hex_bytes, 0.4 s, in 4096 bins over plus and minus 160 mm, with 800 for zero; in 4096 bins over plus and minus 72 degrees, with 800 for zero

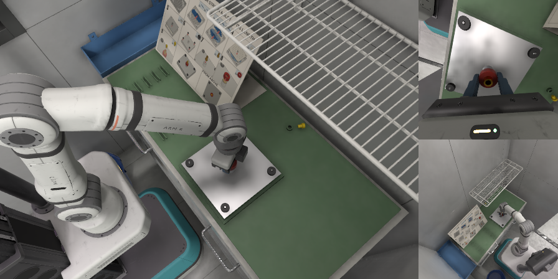R -8 779 321, 0 100 1, 45 0 89, 40. Base. Camera 868, -8 89 45, 100 9 0

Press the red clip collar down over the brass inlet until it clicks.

7F87F58DE800800800BAB800800800
